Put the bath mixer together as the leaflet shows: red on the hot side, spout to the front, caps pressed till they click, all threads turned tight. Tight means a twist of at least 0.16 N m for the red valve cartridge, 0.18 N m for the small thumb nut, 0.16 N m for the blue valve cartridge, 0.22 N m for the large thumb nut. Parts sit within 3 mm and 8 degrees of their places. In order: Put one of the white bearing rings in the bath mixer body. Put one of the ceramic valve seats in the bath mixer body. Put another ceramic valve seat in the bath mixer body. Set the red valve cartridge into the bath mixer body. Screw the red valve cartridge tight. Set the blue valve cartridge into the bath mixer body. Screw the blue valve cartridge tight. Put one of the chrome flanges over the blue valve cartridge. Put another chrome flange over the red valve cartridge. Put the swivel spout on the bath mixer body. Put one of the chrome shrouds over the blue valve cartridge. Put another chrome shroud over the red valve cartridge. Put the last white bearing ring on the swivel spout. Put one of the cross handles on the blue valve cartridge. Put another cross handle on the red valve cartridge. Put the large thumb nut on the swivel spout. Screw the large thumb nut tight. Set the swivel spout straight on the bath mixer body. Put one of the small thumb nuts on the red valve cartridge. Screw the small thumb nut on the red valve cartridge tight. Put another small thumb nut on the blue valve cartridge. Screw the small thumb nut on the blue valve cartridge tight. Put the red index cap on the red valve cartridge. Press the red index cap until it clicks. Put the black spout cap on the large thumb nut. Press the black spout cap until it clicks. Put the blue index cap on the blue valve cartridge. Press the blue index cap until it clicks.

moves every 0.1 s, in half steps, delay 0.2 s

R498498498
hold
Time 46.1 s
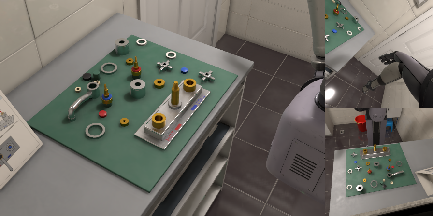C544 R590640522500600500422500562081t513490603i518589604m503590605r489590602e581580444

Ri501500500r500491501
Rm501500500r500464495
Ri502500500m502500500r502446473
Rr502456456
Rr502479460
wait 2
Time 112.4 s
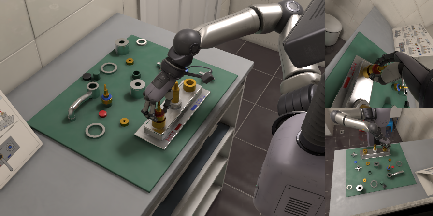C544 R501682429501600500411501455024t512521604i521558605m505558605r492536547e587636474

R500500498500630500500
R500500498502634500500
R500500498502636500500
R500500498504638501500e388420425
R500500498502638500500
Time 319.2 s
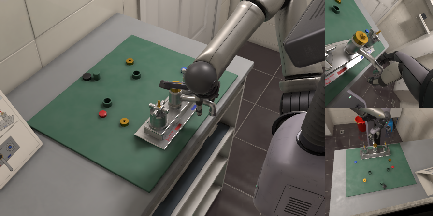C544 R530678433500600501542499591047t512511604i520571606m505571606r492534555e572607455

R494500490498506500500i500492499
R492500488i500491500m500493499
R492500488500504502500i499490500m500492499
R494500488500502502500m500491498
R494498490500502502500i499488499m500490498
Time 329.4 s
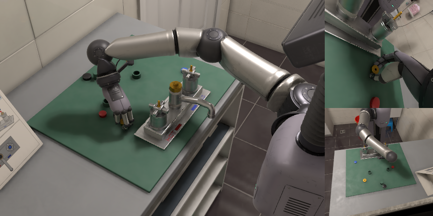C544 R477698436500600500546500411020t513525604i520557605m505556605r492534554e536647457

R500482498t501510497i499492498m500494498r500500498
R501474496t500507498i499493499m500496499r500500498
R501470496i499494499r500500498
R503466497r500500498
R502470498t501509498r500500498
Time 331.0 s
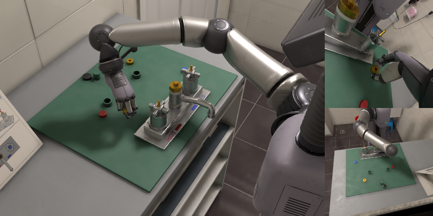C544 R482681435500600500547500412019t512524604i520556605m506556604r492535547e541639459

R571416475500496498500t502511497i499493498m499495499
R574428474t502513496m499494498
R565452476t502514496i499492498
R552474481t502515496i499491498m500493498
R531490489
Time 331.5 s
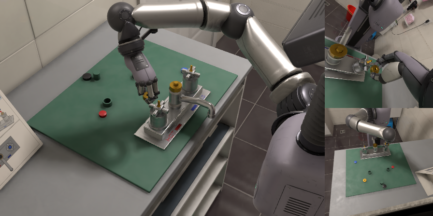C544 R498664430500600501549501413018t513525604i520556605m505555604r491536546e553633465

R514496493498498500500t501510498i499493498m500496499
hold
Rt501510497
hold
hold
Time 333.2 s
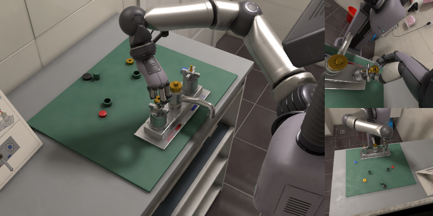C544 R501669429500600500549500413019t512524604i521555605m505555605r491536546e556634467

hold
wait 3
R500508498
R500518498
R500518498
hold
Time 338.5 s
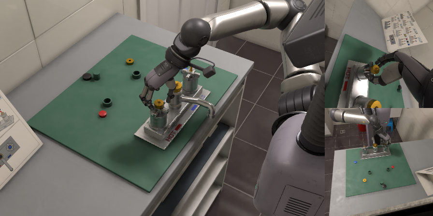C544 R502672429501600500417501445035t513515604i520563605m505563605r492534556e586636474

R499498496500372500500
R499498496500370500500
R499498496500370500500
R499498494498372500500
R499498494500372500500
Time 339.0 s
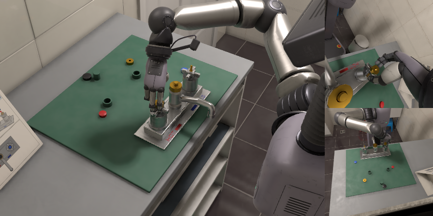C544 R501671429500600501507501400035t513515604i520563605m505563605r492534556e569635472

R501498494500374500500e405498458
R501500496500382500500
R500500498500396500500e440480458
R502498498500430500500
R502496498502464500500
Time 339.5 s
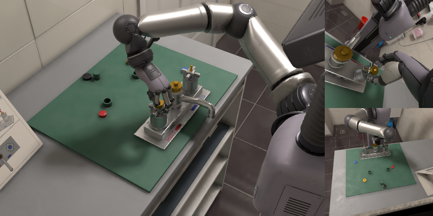C544 R501672429500600500581500442035t513515604i520563605m505563605r492534556e550634464

hold
R500500498
hold
hold
hold
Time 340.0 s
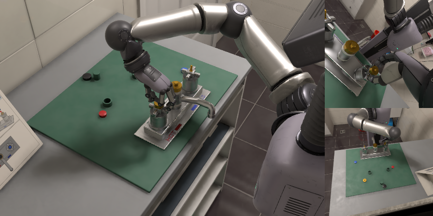C544 R501671429500600500586500450035t513515604i520563605m505563605r492534556e548631461

Rt500508500i500492500m500491500e503492497
R500498498500502500500t500503500i500499500m500498500
R500498498500504500500t501509499i500496500m500496499r500500498e503484495
Rt500504500i500496500m500495500r500501500e503486497
R500498498500504500500i500496500m500495500r500501500
Rt500498500i500496500m500495500r500500501
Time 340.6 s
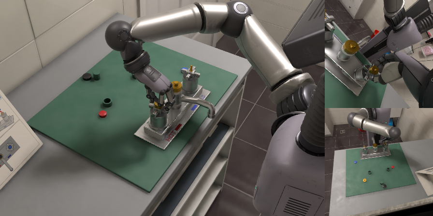C544 R501671429500600500586500448024t513521604i520558605m505557605r492534555e549629461

R501498496500504500500t500504499i500499500m500499499
R500498498500504500500t501512497i499496499m500496498r500500498
R500498498500514500500t502520494i499493498m500493497
R500498498502528500500t502520494i499492497m500493497
R500498498502564500500t502519494i499491497m500492497r500500498
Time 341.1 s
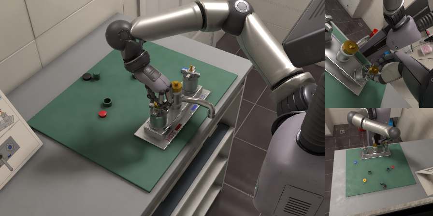C544 R501671429500600500584500445019t513523604i520555605m505554605r492534554e549629461

R500498498500600500500i499491497m499491497r500500498
R500498498500626502500r500500498
R502498500500636502500r500500498
R500498500500638502500
R500498500500638500500t503519494r500500498e610510531
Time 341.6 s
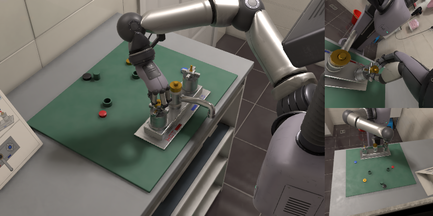C544 R501672429500600501528501404018t512524604i520555605m504554605r492534551e563628468

R500498500498636502500
R502498500500636502500r500501498e597510514
R502498500500634502500
R502498498500632502500
R502498498500628502500i498490497r500501498e546462480
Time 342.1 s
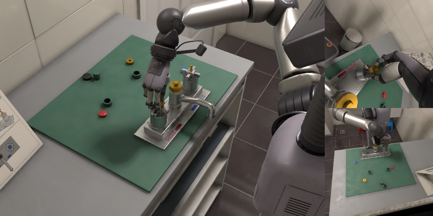C544 R501672429501600501432501426017t512525604i520555605m504554605r492535549e584629472

R502498498500626502500e523444470
R502498498502626500500e494446472
R502498498502630500500e463454475
R502498498502632500500e436450467
R502498498502636502500
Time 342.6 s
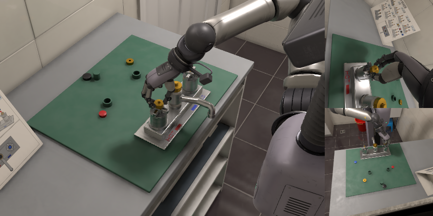C544 R502672429501600500401501512017t512525604i520556605m504554605r492536547e588620467

R502498498504638501500e409414422
R502498498504638501500
R500498498504632501500
R500498498502622500500e416458417
R500498498502592500500
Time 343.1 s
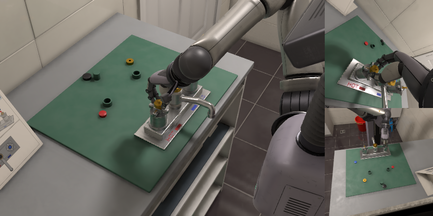C544 R502672429500600499458501591017t514524604i520556605m504553605r492536547e570604451

R502498498502552500500
hold
R502498500500504500500
Rt500518494
Rt500517494
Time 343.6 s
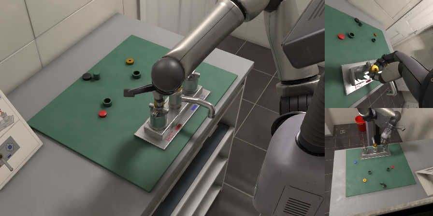C544 R502672429500600501498499600017t514524604i520555605m504553605r492536547e562601444

Rt500508498i499495499m500496499
R502498500500498500500t501500500i500501500m500501500
R502498498500490500500t500499500i500502500m500502500
R502498498500480500500t500498500i500503500m500503500
R500498500500450500500t500497500i500504500m500504500e531512534
R500498500500412500500t500493500i500507500m500508500r500499502
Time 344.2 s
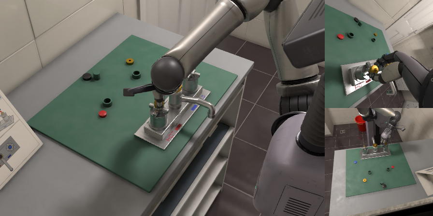C544 R502672429500600500496500600022t514522605i520557605m504555605r492536547e562601444

R500498500500380500500t499494500i500504500r500499504e581546584
R500498500500366500500t499496500m501505500r500500505
R500498500500362500500r500499505
R498498500500362500500r500499504e586604589
R498500500502364500500r500499504
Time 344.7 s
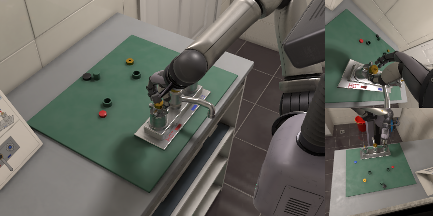C544 R502671429501600500423501564035t513515605i520563605m505563605r492535552e578611460

R498500500502366502500
R498500500500368502500
R497498497500368500500
R496498499500366500500
R496498499500364500500
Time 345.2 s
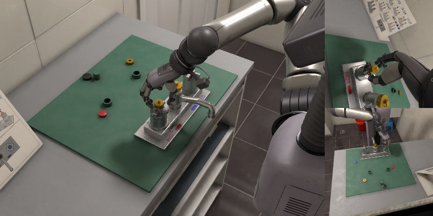C544 R502672429501600500402501479035t513515605i520563605m505563605r492534555e589630472

R497500497500362502500e432514503
R497498495500360502500
R499500494498360502500
R499498494498360500500
R499500494500362500500
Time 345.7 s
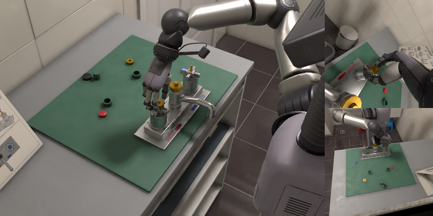C544 R501671429500600501466501406035t513515605i520563605m505563605r492534556e574633472

R499498496500362500500e392498461
R501500496500366500500
R501500496500374498500
R501500496500400500500e442482458
R501498496502438500500
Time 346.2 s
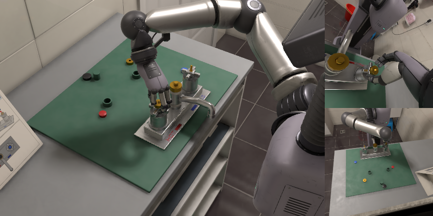C544 R501672429500600500570500429035t513515605i520563605m505563605r492534556e552632464

R502498498502474500500
hold
hold
hold
Rt500508500i500493500m500492500
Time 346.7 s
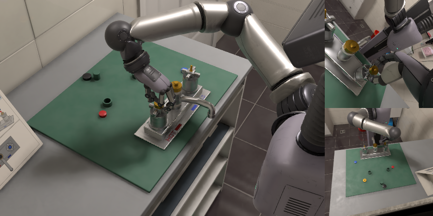C544 R501671429500600500587500450035t513515605i520563605m505563605r492534556e548629461

R501498496500502500500t500503500i500499500m500499500e503490497
R500498498500504500500t500509499i499496500m500496499r500500499e503486495
Rt500505500i500495500m500495500r500499500e504484493
R500498498502504500500i500495500m500495500
R501498496500504500500t500498500i500495500m500496500
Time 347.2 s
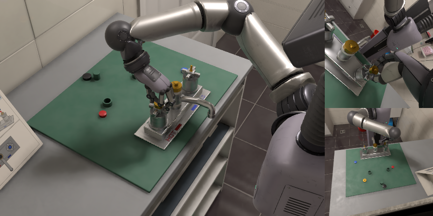C544 R501671429500600500586500448022t513522605i520557605m505557605r492534555e549628460

Rt500504499i500498500
R500498498500504500500t501513496i499495498m500496498r500501498
R500500498500514500500t502519494i499493497m500494497r500500497
R500498498500530500500
R500498498500564500500t502517495i499492498m499494498r500500498
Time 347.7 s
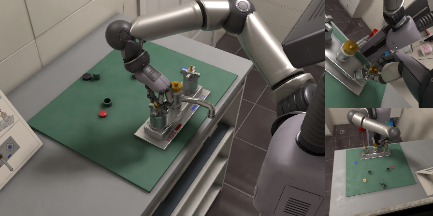C544 R501672429500600500582500443018t513524604i520555605m505554604r492534553e549627460

R500498498502600500500m499493498r500500498
R500498498502626500500r500500498
R500498498500636502500r500500498
R500498500500636502500t502517494i498491497m500493497r500500498
R500498500500636502500t503518494i498490497r500500498e612506532
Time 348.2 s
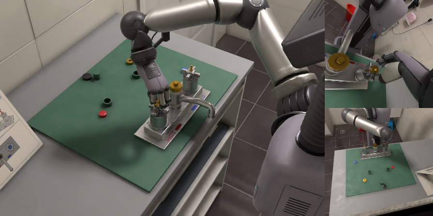C544 R501672429500600501528501404018t512524604i520555605m505554605r492534551e563626466

R500498500500636502500m500492497r500501498
R500498500498636502500e599508514
R500498500498634502500
R500498500500632502500
R500498498500630502500t502518494r500501499e551442466
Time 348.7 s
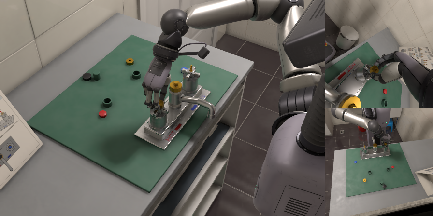C544 R501672429500600501433501426018t513524604i520555605m505554605r492535548e585627471

R502498498500628502500
R502498498498626502500e505406433
R502498498500626500500e478416435
R502500498500628500500e447442453
R502500500502632500500e417466467
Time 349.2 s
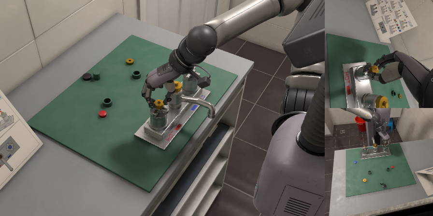C544 R502672429501600500401501512018t513525604i520555605m505554605r492535547e590611460

R500498500502636502500e395482474
R500498498502638500500e387478456
R500500498500634502500
R500500498500624500500e410468428
R503498497500598500500
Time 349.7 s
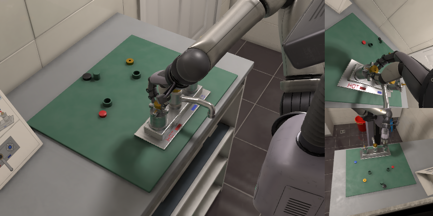C544 R502672429500600500456500590018t513524604i520555605m505553605r492535547e570604451

R502498498500558498500
hold
hold
hold
Rt500514496i499493498m500495498
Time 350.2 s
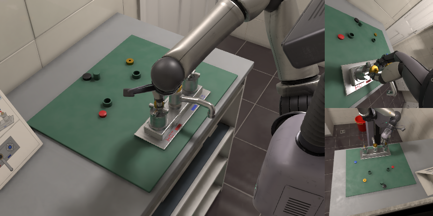C544 R502672429500600500498500600018t513524604i520555605m505553605r492535547e562601443

R502500498500496500500t500505499i500497499m500498499
R502500498500486500500t500499500i500501500m500501500
R502498498500470500500t500498500i500502500m500502500
R500498500500434498500t500497500i500503500m500503500e541518544
R500500500500400498500t500496500i500504500m500504500
R500500500500374500500t499494500i500506500m500507500r500499504
R500498500500364500500e594576599
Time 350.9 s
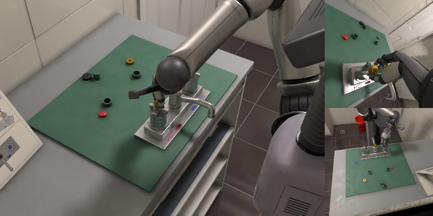C544 R502672429500600500465500594025t513520604i520558605m505557605r492535547e568603449

R500498500500362500500t500497500r500499505
R498498500500362500500t500499500m500502501r500499505
R498500500500364500500
R498498498500366500500e541600553
R498500500500368500500
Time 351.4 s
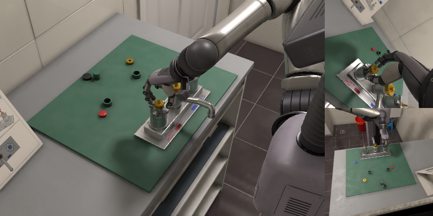C544 R502672429501600500402501519035t513515604i520563605m505563605r492534554e586622468

R496500499500368500500
R496500499500366502500
R497498497500364502500
R497498497500362502500e424508499
R497498495500360502500
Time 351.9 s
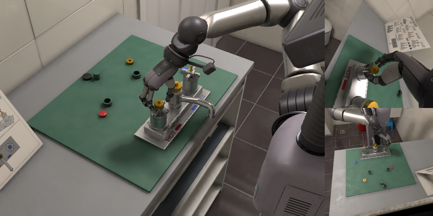C544 R501672429501600501430501429035t513515604i520563605m505563606r492534555e584633473

R499500496500360500500
R499498494500360500500
R499498494498362500500
R499498494498362500500e395498458
R501500496500370500500
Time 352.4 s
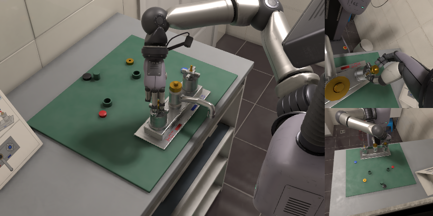C544 R501672429500600501516501401035t513515604i520563605m505563606r492534555e563632469

R501500496502380500500e426488454
R502500498502416500500
R502498498502454498500
R502498498
hold
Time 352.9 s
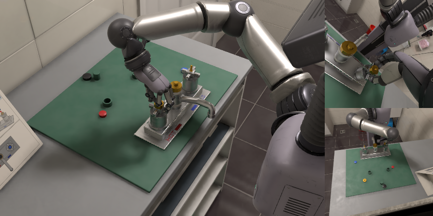C544 R501672429500600500585500447035t513515604i520563605m505563606r492534555e549630461

hold
R499498496500502500500t500503500i500498500m500497500e503490497
Rt500511500i500490500m500494500e503486495
R501498496500504500500
Rt500505500i499495500m500494500e507488497
